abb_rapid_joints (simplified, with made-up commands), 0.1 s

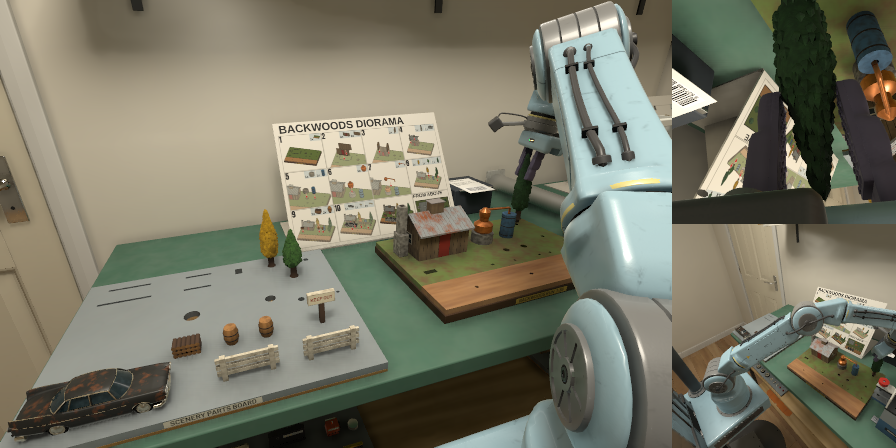R joints 32 56 -18 50 -4 101 24, 598 -382 151, 6 23 -97, -97 23 -1, 28. Torso joints 518. Base. Camera -37 244 370, 88 -26 -39, -29 -96 -3
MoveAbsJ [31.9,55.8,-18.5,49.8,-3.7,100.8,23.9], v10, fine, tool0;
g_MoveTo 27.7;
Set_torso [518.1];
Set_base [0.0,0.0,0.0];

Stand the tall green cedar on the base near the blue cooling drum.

MoveAbsJ [31.8,55.9,-18.4,50.3,-3.3,99.9,24.1], v50, fine, tool0;
g_MoveTo 24.6;
